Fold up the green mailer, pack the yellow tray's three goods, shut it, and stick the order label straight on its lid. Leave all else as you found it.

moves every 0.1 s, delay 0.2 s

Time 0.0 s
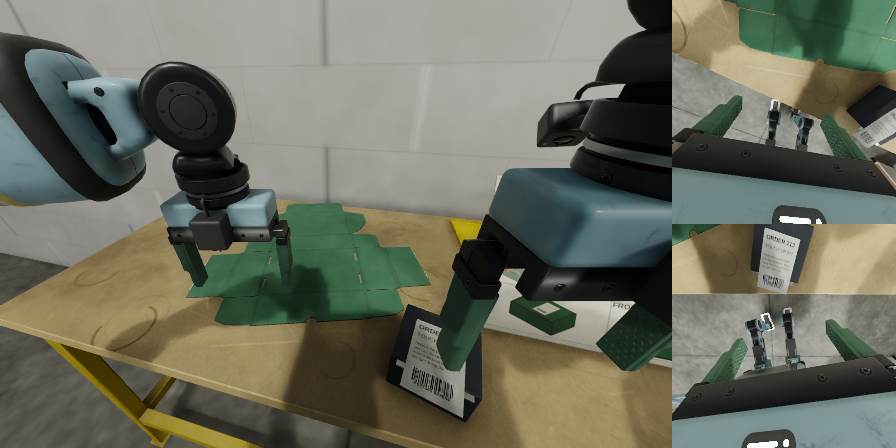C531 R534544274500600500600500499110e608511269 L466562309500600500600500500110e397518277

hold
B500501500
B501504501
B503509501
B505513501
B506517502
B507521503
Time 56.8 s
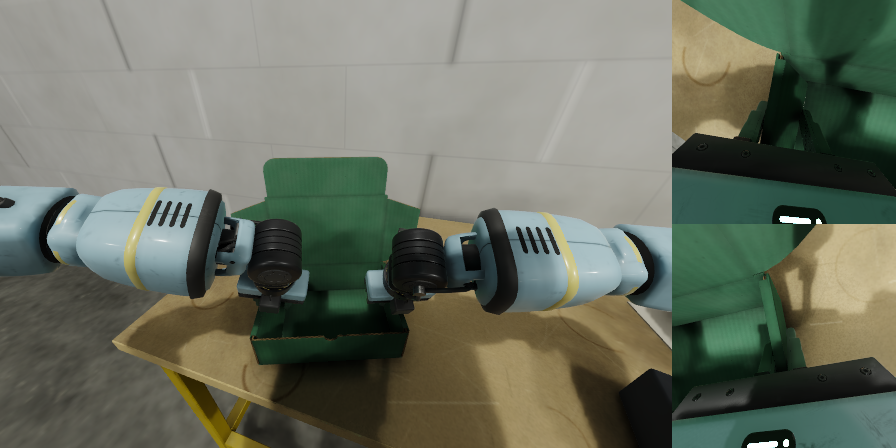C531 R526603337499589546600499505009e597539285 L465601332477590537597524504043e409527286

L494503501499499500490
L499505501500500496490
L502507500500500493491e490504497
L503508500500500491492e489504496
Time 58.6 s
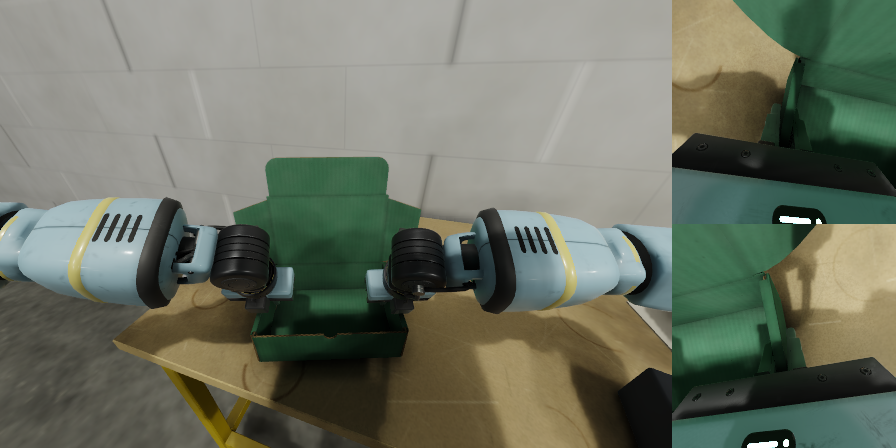C531 R526603337500589546600498504009e597539286 L464602335494589546600505503012e398531284

L497516502499499503508
L498509502500499500500
L499502502500499496500
L499501503
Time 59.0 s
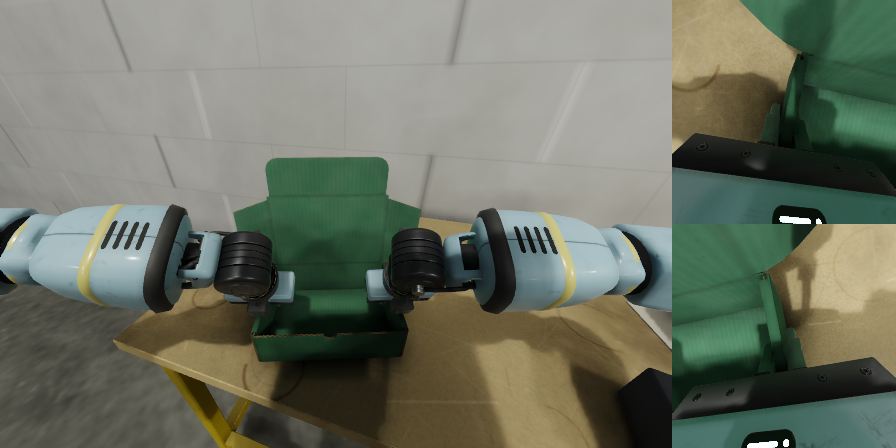C531 R526603337500589546600498504009e597539286 L464603334494589545600505504012e398532283

L499501503501500499508
hold
hold
L499502502501500500508
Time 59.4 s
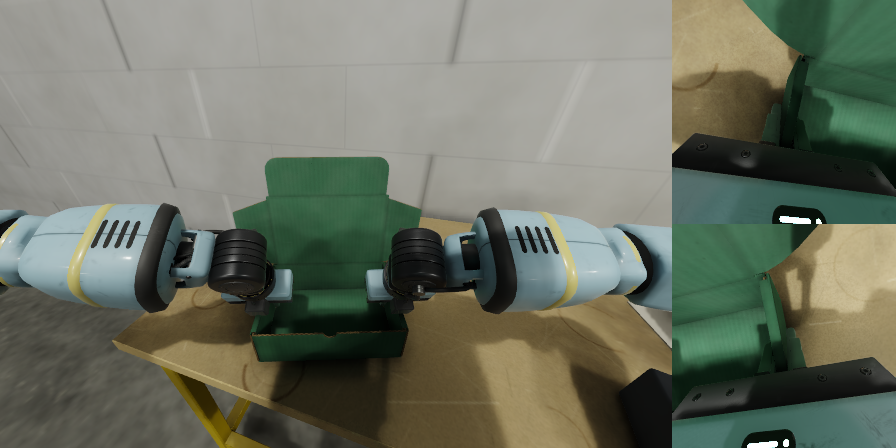C531 R526603337500589546600498504009e597539286 L464603334497589545600501504010e397532283

Le502496500
hold
hold
hold
R499501499 L499500502e499507501
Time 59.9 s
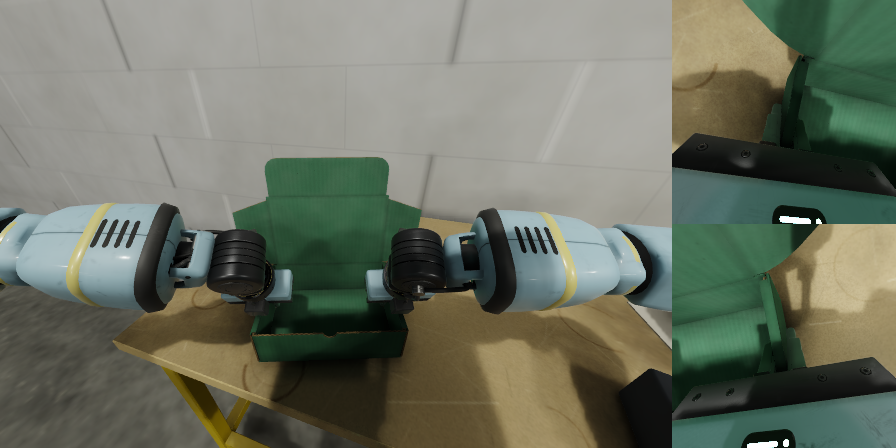C531 R526603337500589546600498504009e597539286 L464603335498589545600501504009e397531282

R499495499e501500499 L499494502e494515501
R499486499e503498498 L499486502e494517499
R500478499e503494497 L499478501e495513498
R500474499500498500500e502491496 L499473501501499501500e496510498
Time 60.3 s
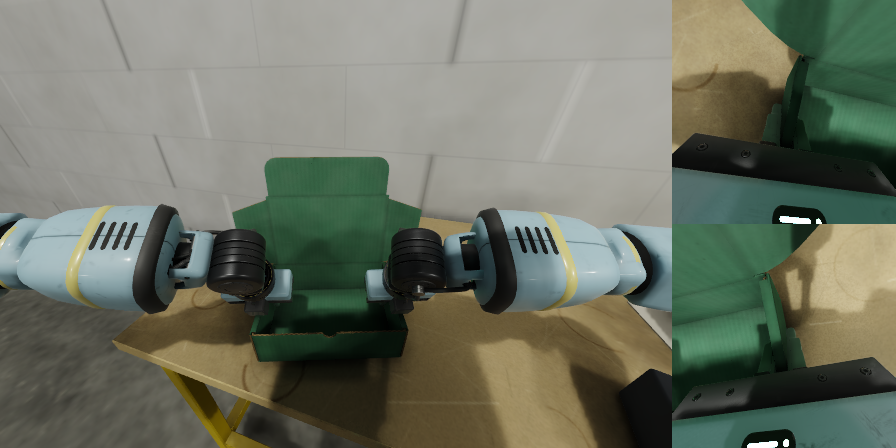C531 R526603337500589546600498503009e598540285 L464603335497589545600501503009e395537282

R500474500e502487496 L499474502e499504498
R500479499e501486497 L499479501e500500498
R500484499e500488497 L499484501e501498498
R500481499e500487497 L499481501e501496498
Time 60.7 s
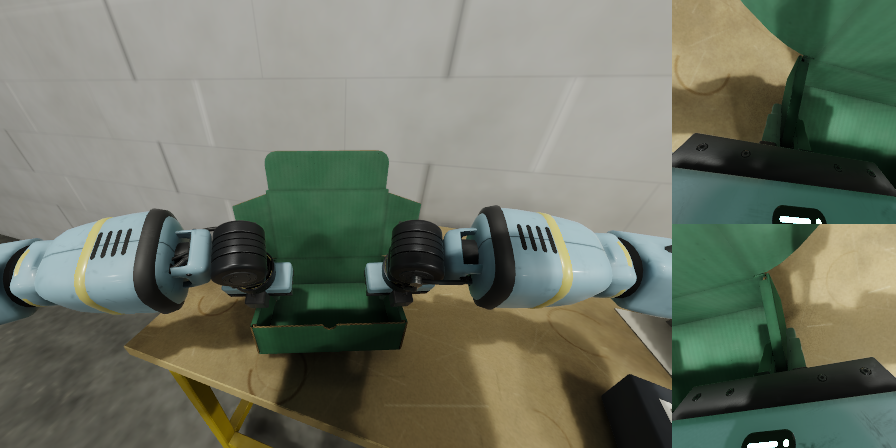C531 R526600340500589546600499504009e598544287 L464600337497589546600501504009e394548284

R500479499e500485497 L499479502e502496498
R500481499e500486497 L499481501e502497498
R500482499e500486497 L499482501e503497497
R500480499e500485497 L499480501e504498497
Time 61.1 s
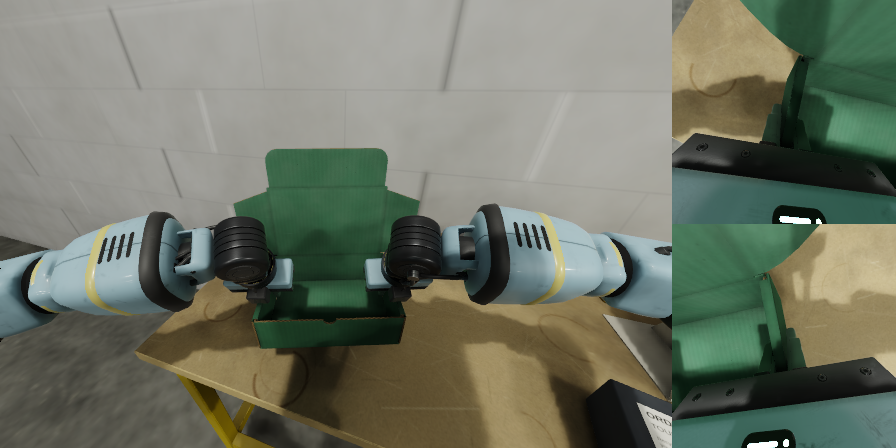C531 R526600342500589546600499504009e598546288 L464600340497589546600501503009e394554285

R500480499e500485497 L499480501e504499496
R500484498e500487496 L499485501e505502496
R500491498e500491496 L499491501e506506495
R500498499e500499498 L499498501499499501500e506512496
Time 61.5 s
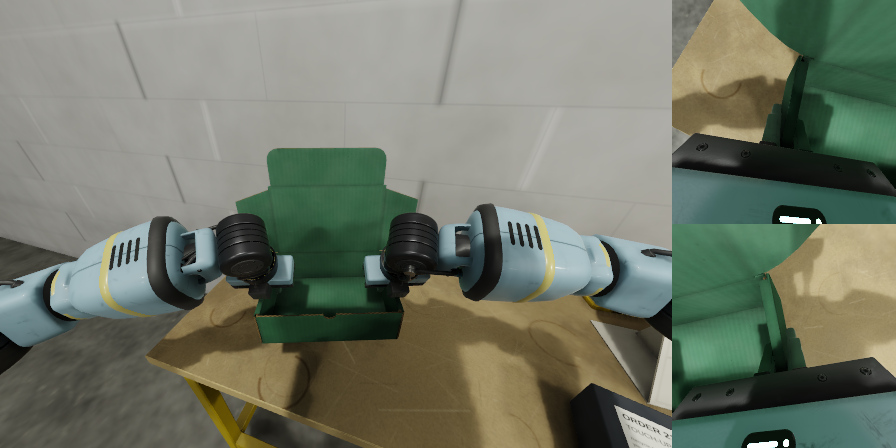C531 R526602345500589546600499504009e597550290 L464602343497589546600501503009e396564286

R500502499 L499502501e504511498
L499502500
hold
hold
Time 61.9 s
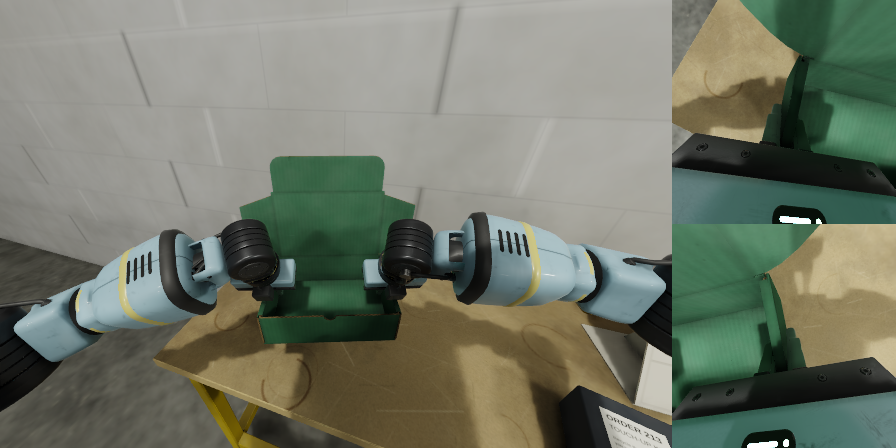C531 R526605346500589545600499504009e597553290 L464605344497589545600501503009e398571286

hold
Re500487500
Re499474500
R500499498e499469499
R500499498499498499500e495466499
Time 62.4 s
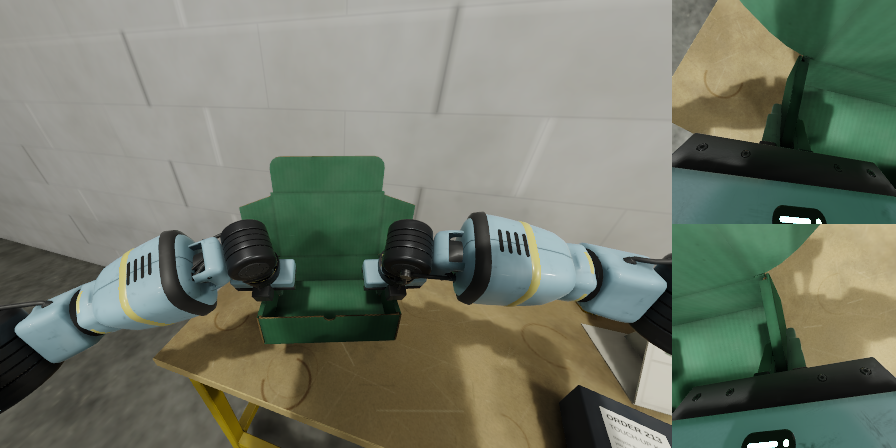C531 R526605346499589546600499504009e597548290 L464605344497589545600502503009e397571286

Re493466499
Re492468497
R501500498e490469497
Re488468496
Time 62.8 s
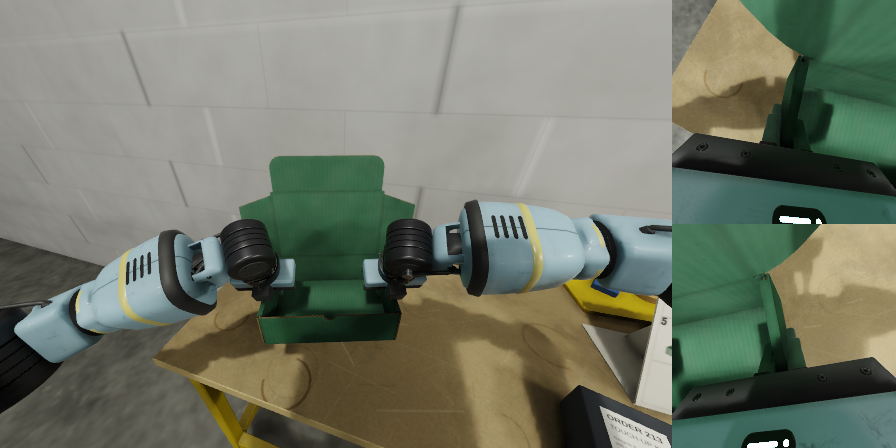C531 R526604346499589545600499504009e594534290 L464604343497589545600501504009e398571286

Re486468495
Re484470495
Re482470494
R501500498e484475494
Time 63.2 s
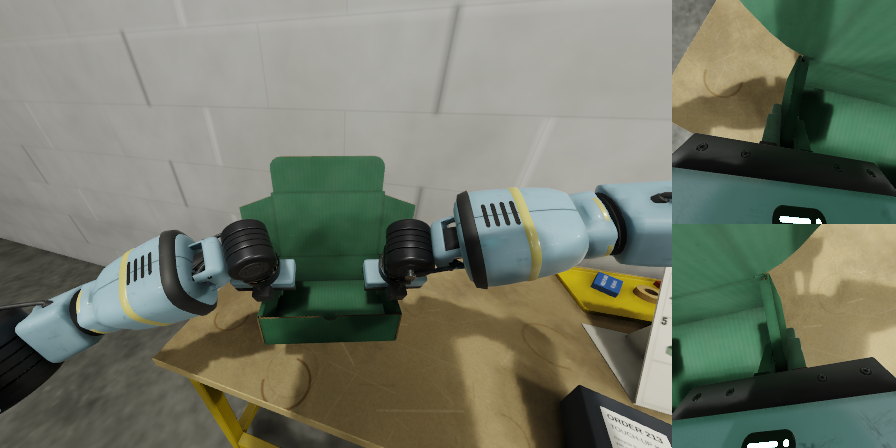C531 R526604346499589546600499504009e588521288 L464604343497589545600502503009e398571286

Re490485496
hold
hold
hold
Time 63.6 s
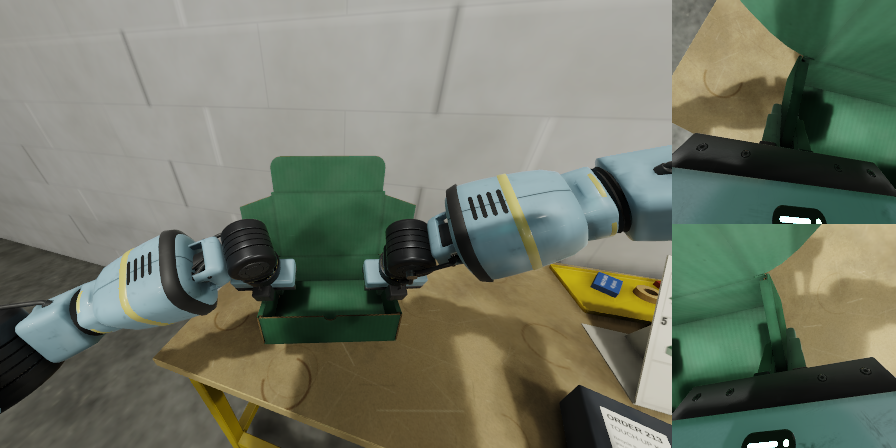C531 R526604346499589546600499504009e583515287 L464605343497589545600501503009e398571286

B500499500
B499497501
B499495502
B499492503
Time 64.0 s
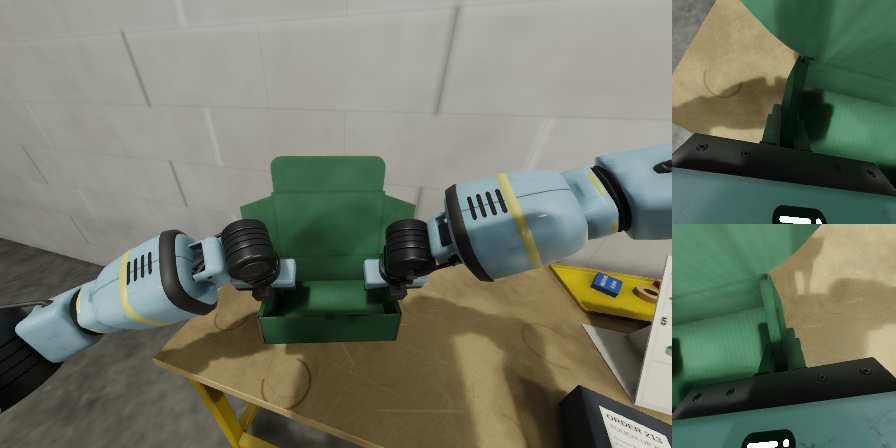C531 R526604346499589546600499504009e583515287 L464605343497589545600501503009e398571286

B499489504
B498487505
B497485506
B497483506
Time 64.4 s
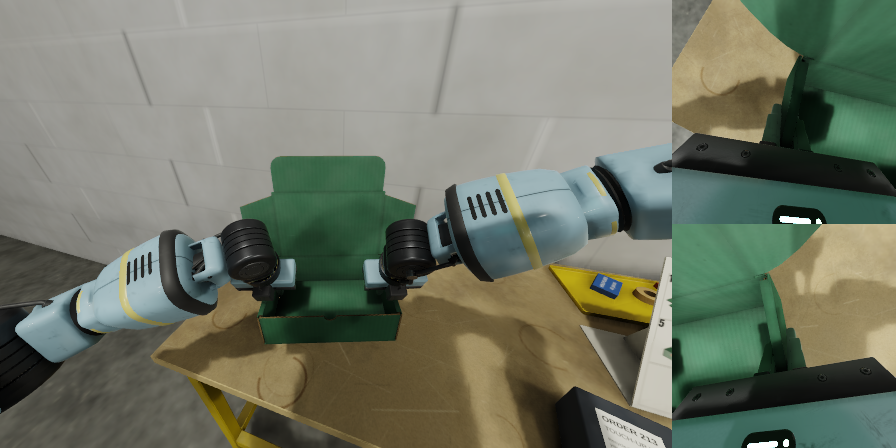C531 R526604346499589546600499504009e583515287 L464605343497589545600501503009e398571286

B497481507
B497479508
B497477509
B496475510
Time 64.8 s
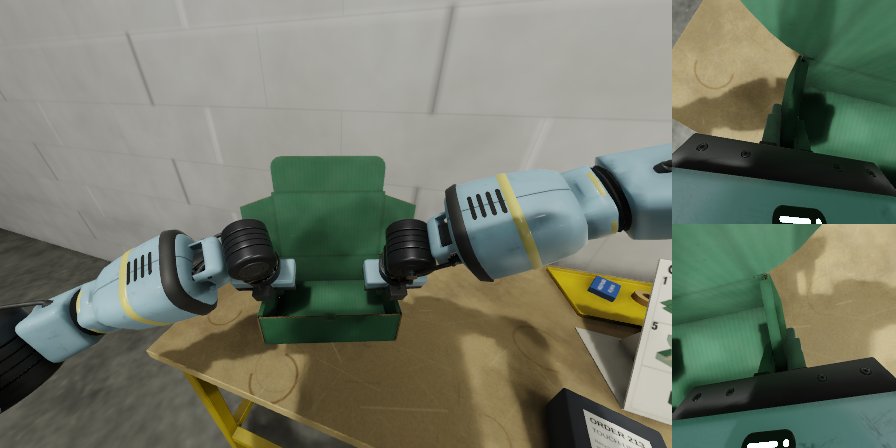C531 R526604346499589546600499504009e583515287 L464605343497589545600501503009e398571286

B496473511
B495471511
B495469511
B495468512
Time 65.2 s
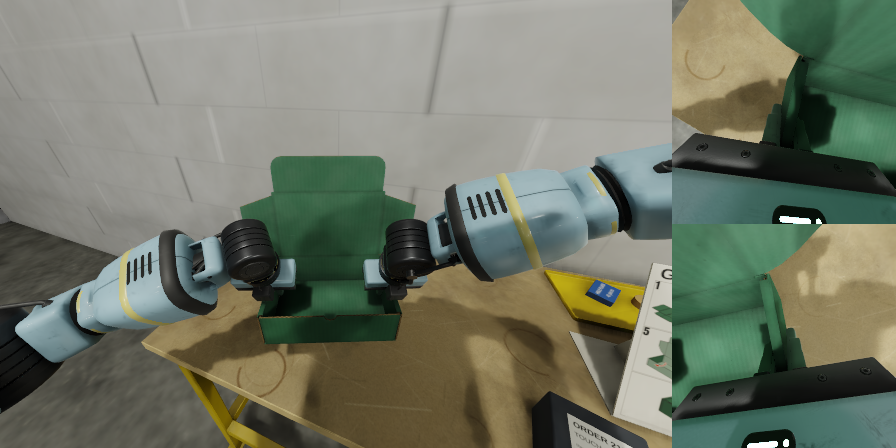C531 R526604346499589546600499504009e581515287 L464605343497589545600501503009e397571287

B495467513
B495465513
B495464514
B495463514
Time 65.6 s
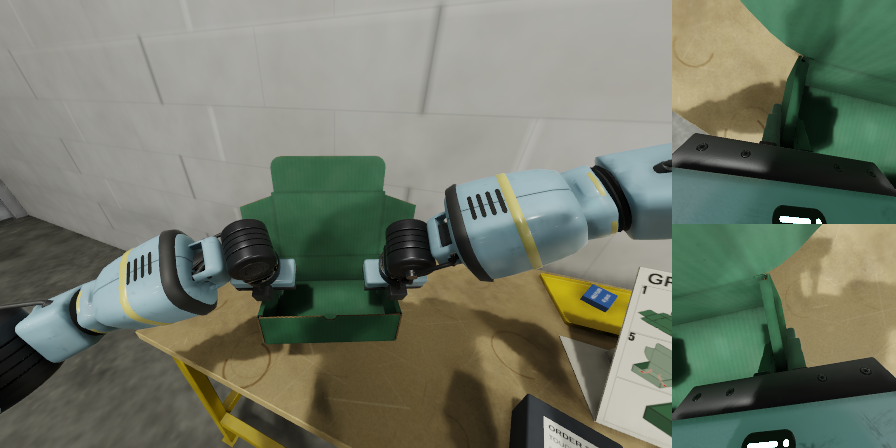C531 R526604346499589546600499504009e583515287 L464605343497589545600501503009e398571286

B494462514
B494462515
B494461515
B494460515
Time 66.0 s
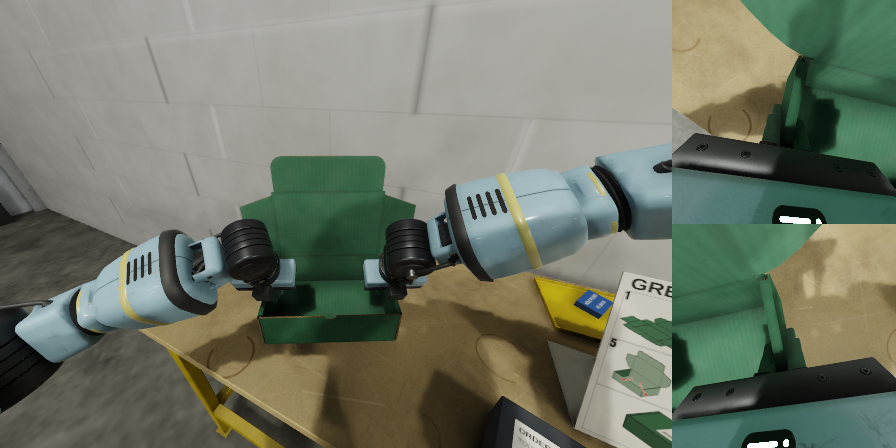C531 R526604346499589546600499504009e583515287 L464605343497589545600501503009e398571286

R501500499 B494460515
B494460515
B494460515
B495460515
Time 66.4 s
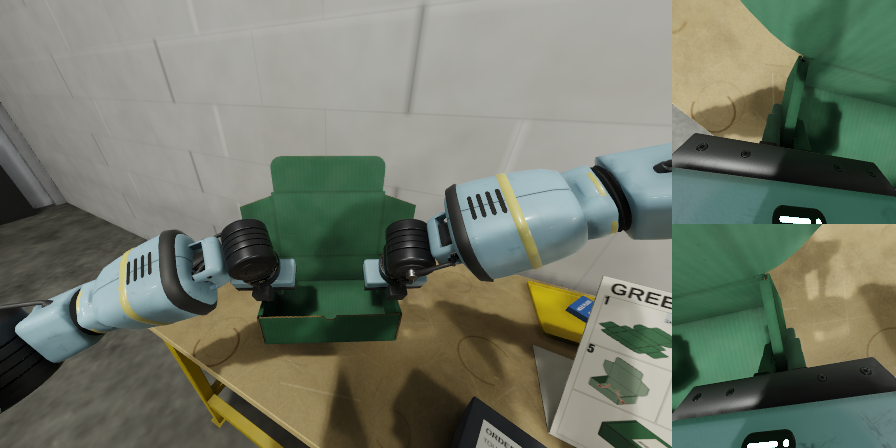C531 R526604346499589546600499504009e581515287 L464605343497589545600501503009e396571287

B495460515
B494461515
B494462515
B494462515
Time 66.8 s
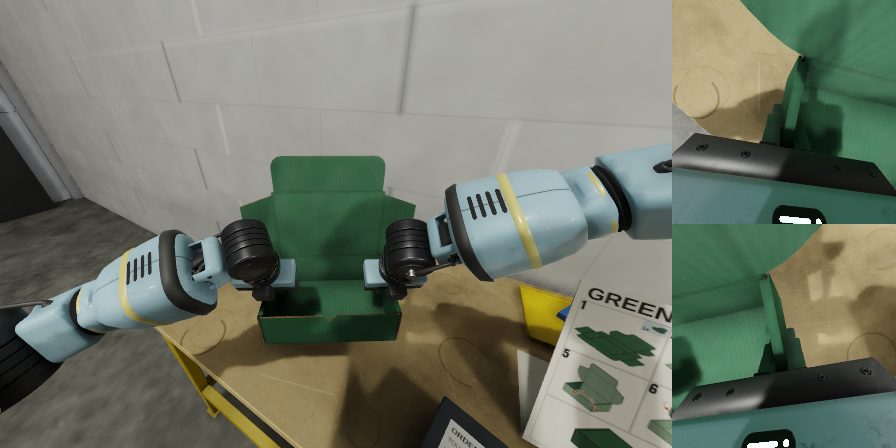C531 R526604346499589546600499504009e583515286 L464605343497589545600501503009e398571286

B494463514
B495464514
B495465513
B495466513
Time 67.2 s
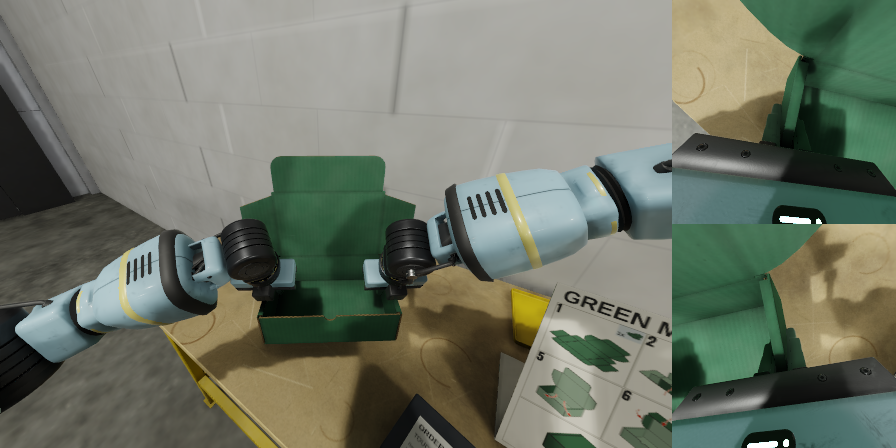C531 R526604346499589546600499504009e583515287 L464604344497589545600501503009e398571286

B495467512
B495469512
B496471511
B496472511
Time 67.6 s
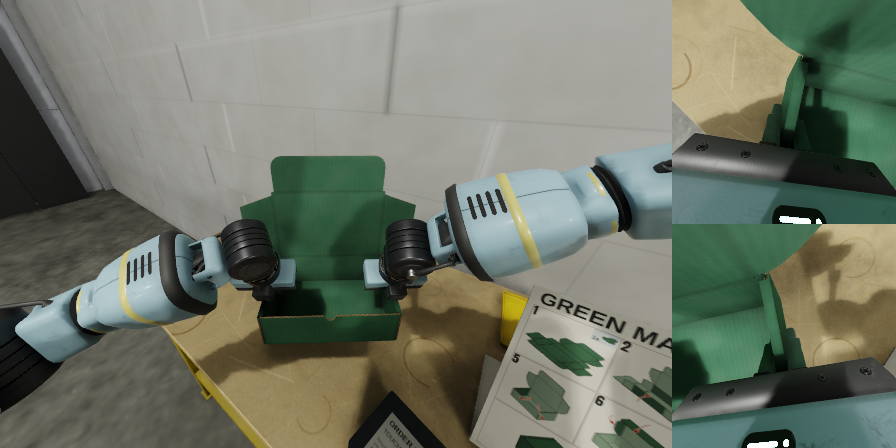C531 R526604346499589546600499504009e582515287 L464604343497589545600501503009e397571286

B496474510
B496476509
L498499501 B497478508
B497481508
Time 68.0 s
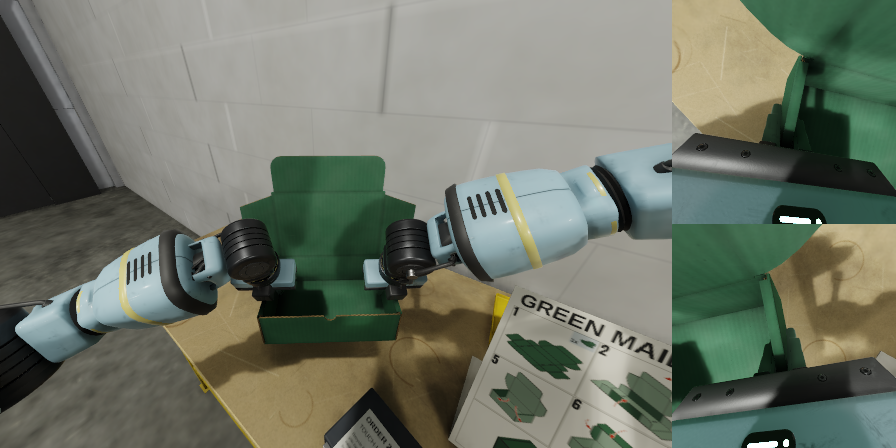C531 R526604346499589546600499504009e582515287 L464604343497589545600501503009e397571286

B497483507
B498485506
B498487505
B498489504
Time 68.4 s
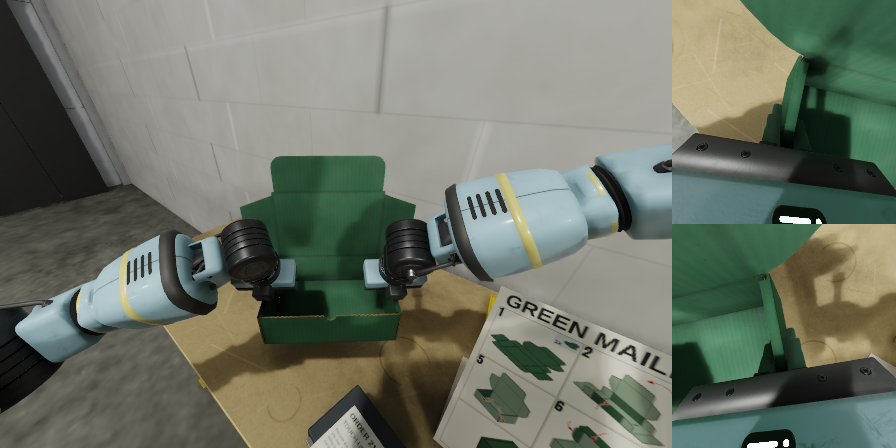C531 R526604346499589546600499504009e583515287 L464605344497589545600501503009e398571286

B498491503
B499494502
B500496501
hold
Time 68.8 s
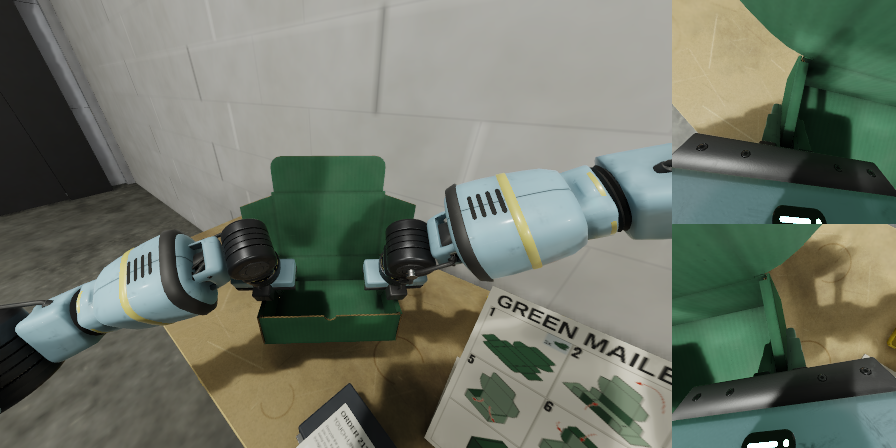C531 R526604346499589546600499504009e582515287 L464604344497589545600501503009e397571286

hold
hold
R499502500500500500500 L499503500500500500500
R495517502e500517508 L495517502
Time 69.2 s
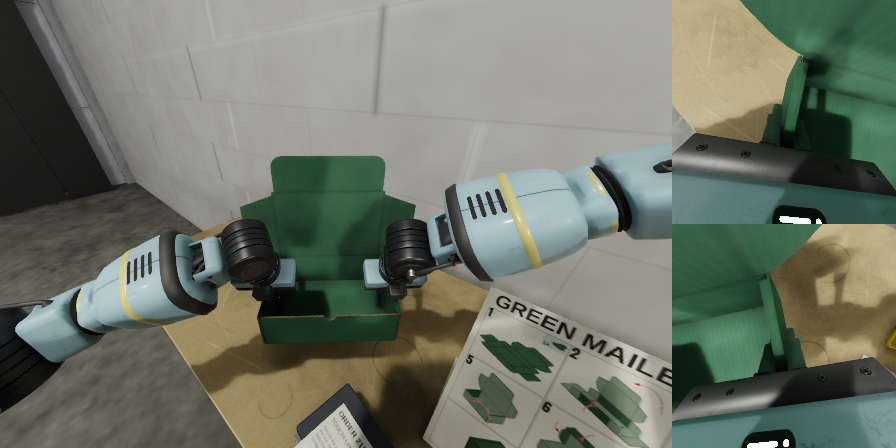C531 R526604346499589546600499504009e583515287 L464605344497589545600501503009e398571286

R491532504e501536515 L490532504
R489540506e499546517 L487540506
R489540506e497544514 L487540506
R489539505e490538511 L487540506501499500500e497510495
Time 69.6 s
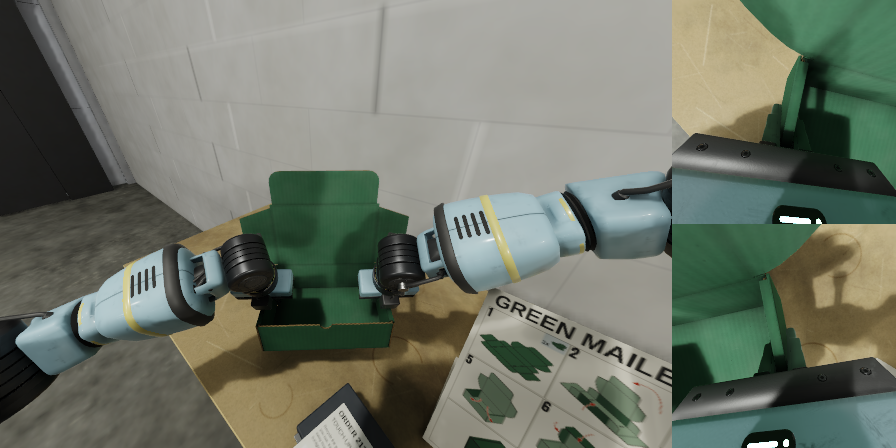C531 R522619348499589545600499504009e582528292 L460619345498590544600501503009e395576283

R490537504 L487538505e496515491
R494526503 L491526503
R499516500 L496516501
R501511500 L499510501
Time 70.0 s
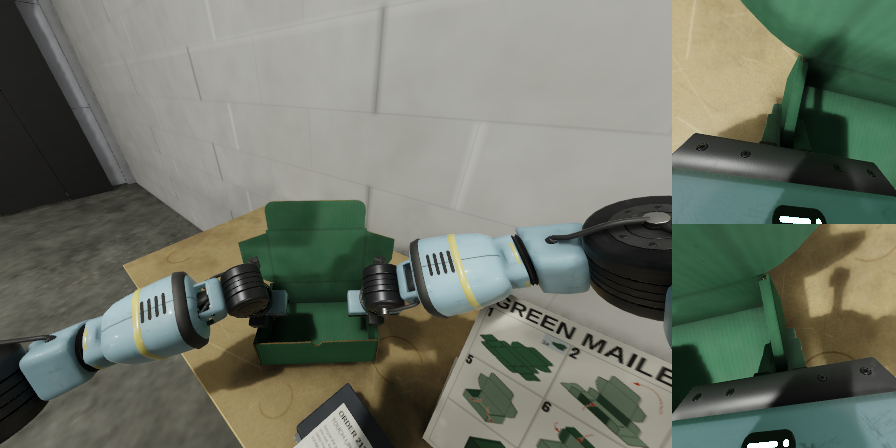C531 R518631349499589546600499504009e578541296 L457632347499589545600500503009e393582279

R501509500 L499509501
R501505500
L498502500
hold
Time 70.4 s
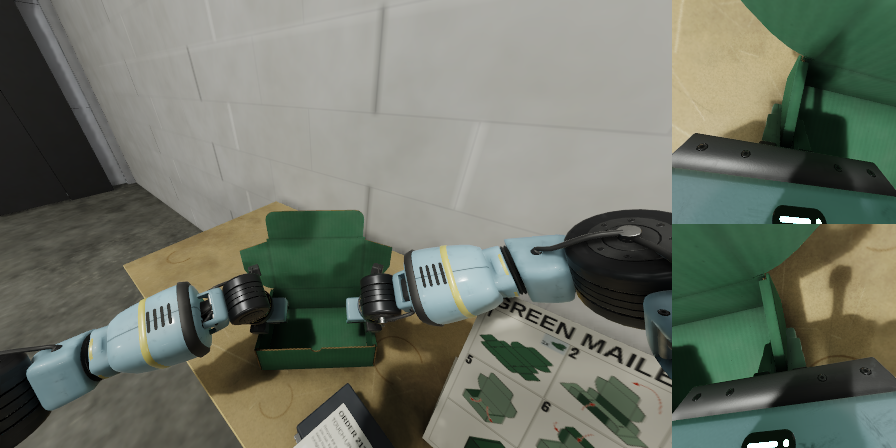C531 R518635349499589546600499504009e577544296 L457635347498589545600500503010e394584279

hold
R501502500500500499540 L498502501500499501530
R501502500500500499540
R500502500500500500540 L499502501
R500502500500500500540
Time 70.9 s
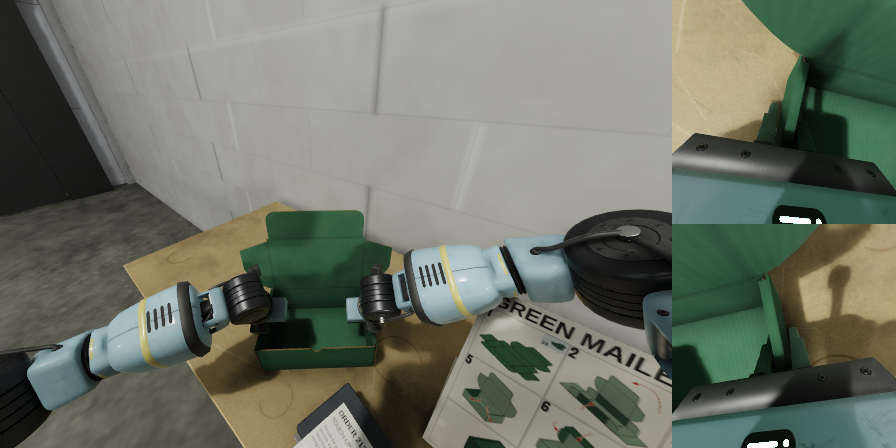C531 R518635349500589546600498504030e577544297 L456635347498589545600501504032e394584279

R500502500500500500540
R500502500501500500529
hold
hold
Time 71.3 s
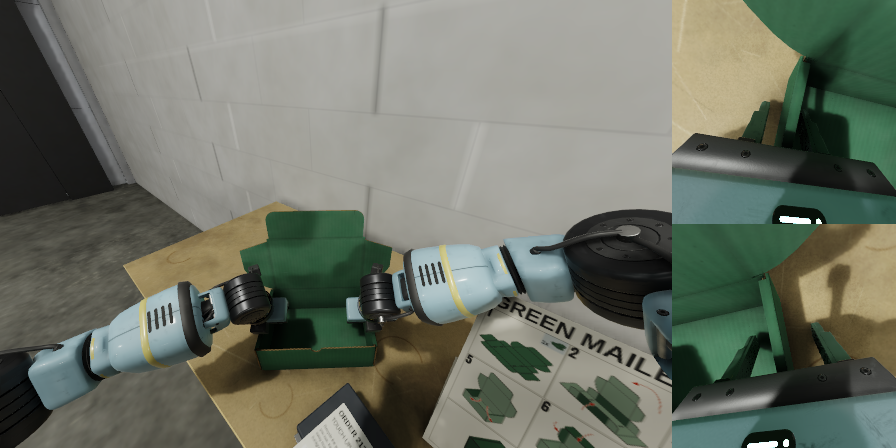C531 R518635349500589546600498504088e577544296 L456635347497589545600501504040e394584279

R500487500 L500491496
R500462500 L501474487
R504441500500501501500 L502459480
R512437497499503501500 L501455478e489481501
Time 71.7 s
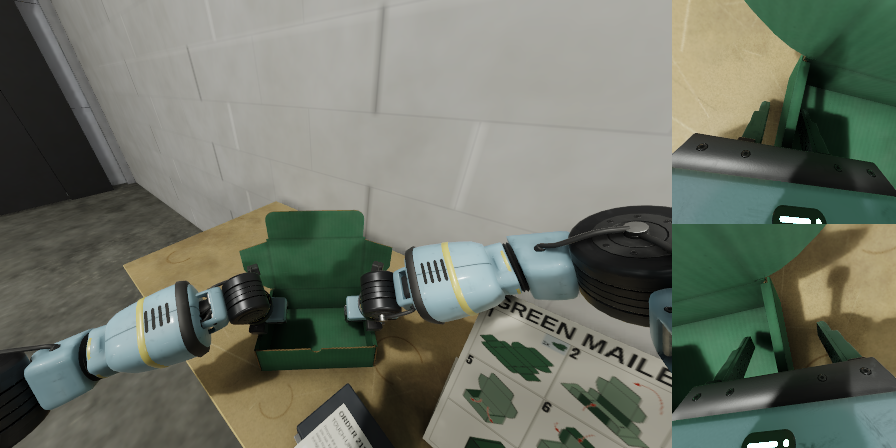C531 R519624349500589546600498504088e579539295 L456628343497589545600501504040e392582278

R524444495498507501500 L492460481e485480498
R537453493497511502500 L478466486
R545459492497514502500e535475477 L465472490
R550462491497515502500 L459475493
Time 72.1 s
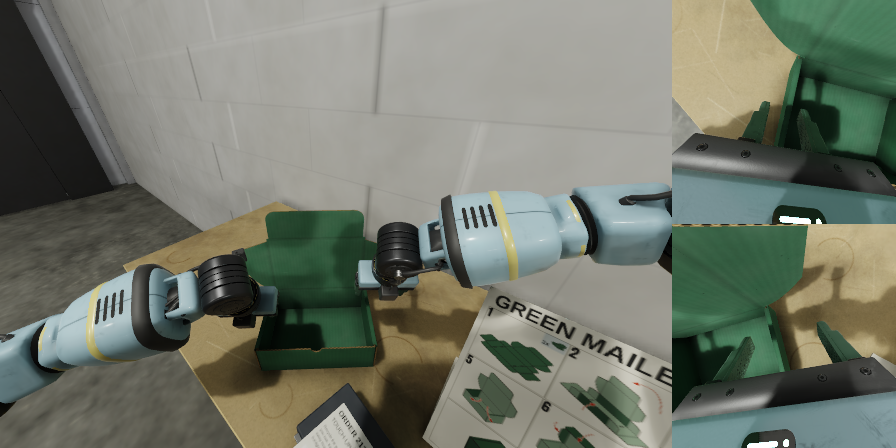C531 R531601347503590543600501491088e590525288 L450612336497589545600501504040e385574277

R553467491496516502500 L457478494
R557474493495516503500 L458479494
R560483497496516503500e538508476 L458479495
R562492500496516502500e535514478 L457479495
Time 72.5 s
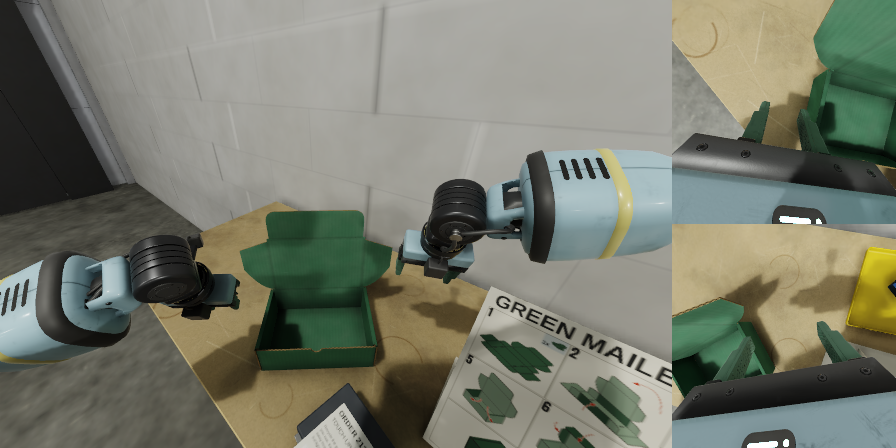C531 R555587343508593536595504468088e607519277 L432602333497589545600501504040e372568266

R563500502496516502500e528512480 L467484496
R563503503496516502500 L484492498
R562509500496516502500e525520482
R561517493496516502500
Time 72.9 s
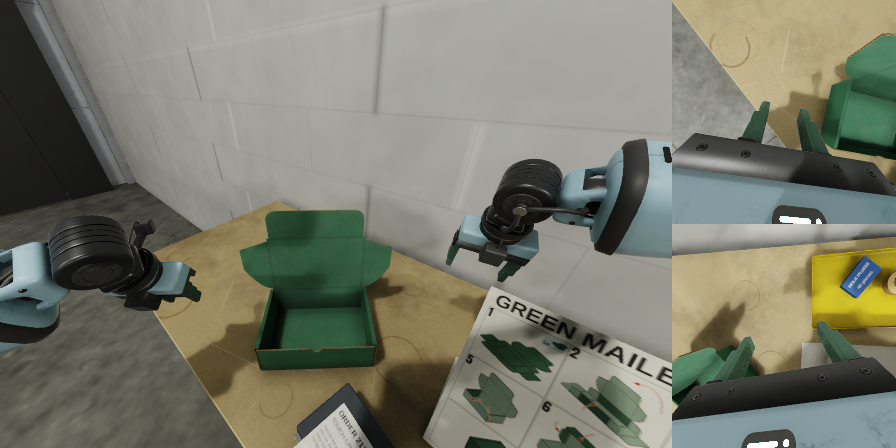C531 R583587344513595528584505446088e620524268 L420596332498589545600501504040e365563257

R557524486496517503500
R551530480497516503500
R548533478497516502500
R548535477496515502500
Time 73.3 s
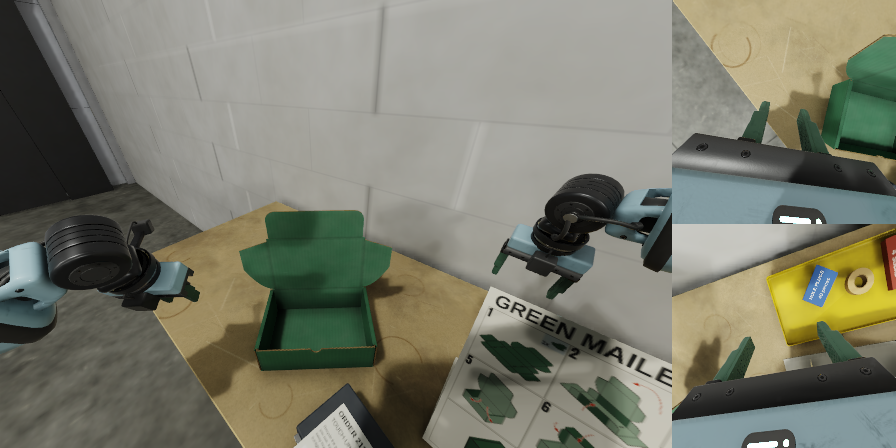C531 R604597338514597520570505429088e631534258 L420596332497589545600501504040e365563257

R548535477496515502500
R547535476496515502500
R547534476497516503500
R547534477497516503500
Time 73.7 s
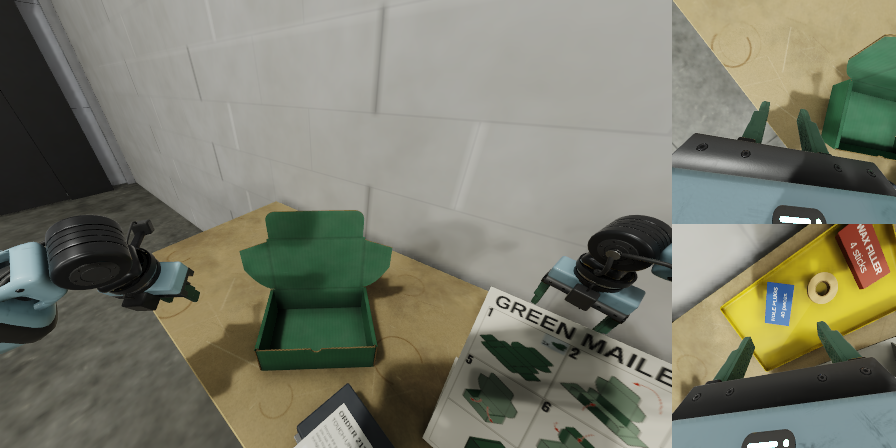C531 R628614326514599510549502413088e637542249 L420596332497589545600501504040e365563257

R536527482497512502500
R517513491
hold
hold
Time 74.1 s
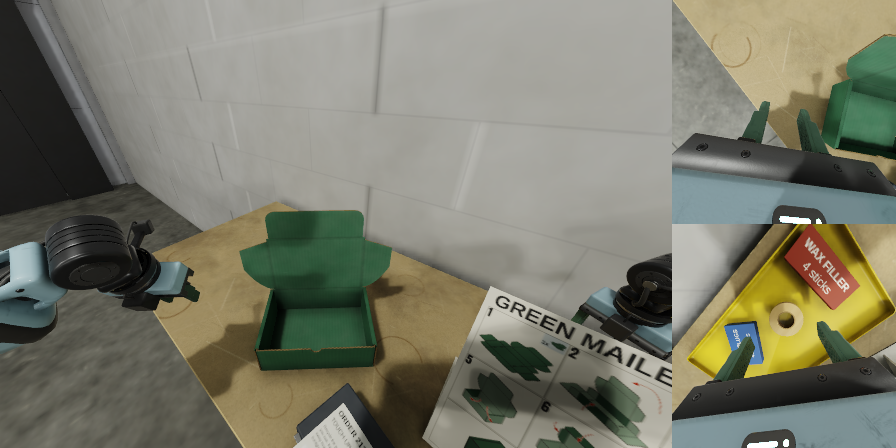C531 R640623320512599505536500407088e640547243 L420596332497589545600501504040e365563257

hold
R504509500500500500485
R508518499
R508522498
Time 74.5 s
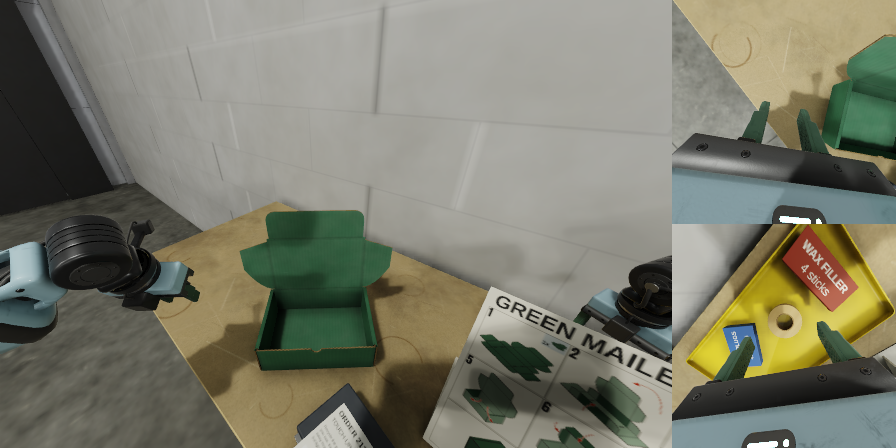C531 R641626320513599505536500407073e640547243 L420596332497589545600501504040e365563257

R506522499
R503523500
R500522500
R500513500
